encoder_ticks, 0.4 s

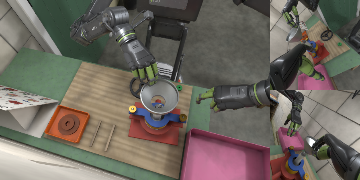R joints 55 24 -41 119 44 -69 23, 496 22 307, 35 36 -87, 61 62 50, 0, tips 15 40 124, 23 55 125, 5 54 125, -10 43 56, -22 42 51. L joints 91 57 -85 85 123 -79 -63, 484 258 233, 0 1 -100, -1 100 1, 96, tips 15 12 123, 23 -102 125, 7 -107 125, -10 -40 66, -21 -39 60. Torso joints 453. Base. Camera 778 65 787, -43 -15 -89, -27 96 -3
2679,2319,1577,3399,2547,1259,2310,0,15,40,124,23,55,125,5,54,125,-10,43,56,-22,42,51,3087,2701,1085,3013,3442,1146,1329,96,15,12,123,23,-102,125,7,-107,125,-10,-40,66,-21,-39,60,453,0,0,2048

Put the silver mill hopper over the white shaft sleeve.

2632,2318,1556,3395,2501,1302,2301,0,16,57,118,22,46,122,5,43,119,-10,44,56,-21,42,51,3087,2701,1085,3013,3442,1146,1329,96,15,12,122,24,-105,124,7,-107,125,-10,-40,66,-21,-39,59,453,0,0,2048
